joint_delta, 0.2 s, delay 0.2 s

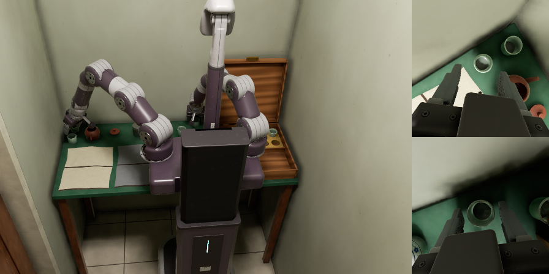R joints -24 44 51 54 -56 16 86, 554 -29 43, 42 -7 -90, -17 -99 0, 61. L joints 47 53 9 89 -38 2 39, 434 594 114, 30 35 -89, 75 -67 -1, 63. Torso joints 742. Base. Camera -1055 196 1350, 74 -13 -66, -13 -99 6

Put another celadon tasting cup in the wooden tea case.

R500501497502502501498494 B500500500
